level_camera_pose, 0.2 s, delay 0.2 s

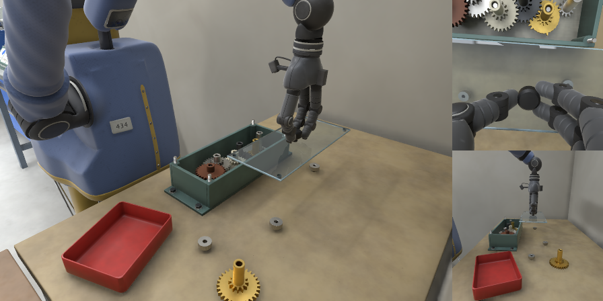R 167 314 666, -1 100 0, 66 1 75, 18, tips 0 -22 176, 15 19 178, -15 18 177. Base. Camera 1283, 0 48 88, 100 0 0
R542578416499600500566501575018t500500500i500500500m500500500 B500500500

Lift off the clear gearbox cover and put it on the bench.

R567580407499600499566501575004t500520492i500483494m500484494
